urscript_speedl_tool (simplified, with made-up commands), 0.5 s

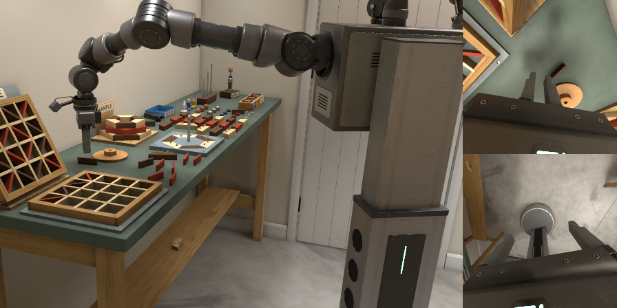R 498 202 1654, 0 100 0, 98 0 18, 110. L -413 438 1368, 0 100 0, -35 0 94, 18. Base. Camera 505, 1 30 95, 100 -5 0

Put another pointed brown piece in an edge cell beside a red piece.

right: speedl(in_tool([0.000, 0.000, 0.000, 0.00, 0.00, 0.00]), a=5)
right: rq_move(0)
left: speedl(in_tool([0.000, 0.071, 0.023, 0.01, 0.00, 0.82]), a=5)
left: rq_move(212)
set_base([0.000, 0.000, 0.000])
